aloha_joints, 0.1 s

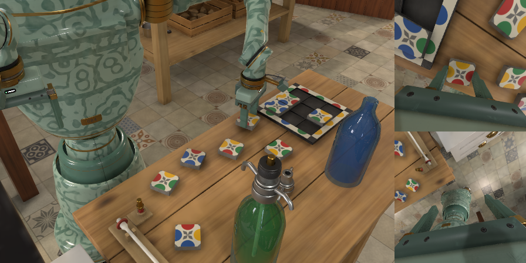R joints 126 42 -92 127 -104 110 -131, 386 -145 1006, 0 0 -100, 0 -100 0, 110. L joints 85 97 -97 129 99 -82 89, 326 430 788, 0 0 -100, 52 -85 0, 55. Torso joints 227. Base. Camera 1016 -83 1465, -68 33 -65, 45 89 -1
[1.490, 1.701, -1.699, 2.252, 1.727, -1.436, 1.558, 0.50, 2.207, 0.735, -1.611, 2.220, -1.807, 1.917, -2.281, 1.00, 0.227, 0.000, 0.000, 0.000]

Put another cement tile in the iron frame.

[1.591, 1.751, -1.683, 2.220, 1.864, -1.543, 1.361, 0.41, 2.212, 0.733, -1.608, 2.219, -1.804, 1.921, -2.281, 1.00, 0.225, 0.000, 0.000, 0.000]
